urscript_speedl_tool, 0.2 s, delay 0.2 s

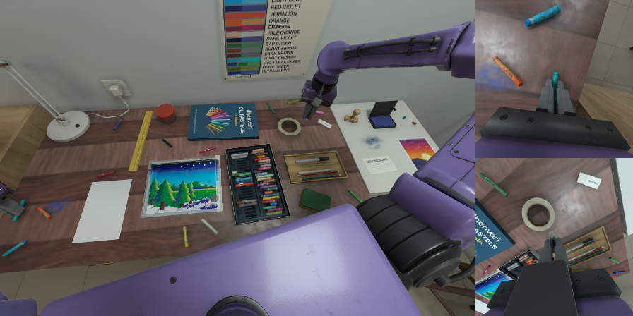R 258 493 456, 0 100 0, 97 0 -26, 9. L -756 616 137, 4 97 -26, -99 0 -14, 9. Base. Head -17 61. Camera 635, 0 87 49, 100 0 0

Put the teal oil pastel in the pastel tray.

speedl(in_tool([0.000, 0.000, 0.000, 0.00, 0.00, 0.00]), a=5) # right
rq_move(255) # right
speedl(in_tool([-0.005, -0.166, -0.116, -0.26, 0.01, 0.96]), a=5) # left
rq_move(238) # left
set_base([0.000, 0.000, 0.00])
set_head([0.00, 0.00])
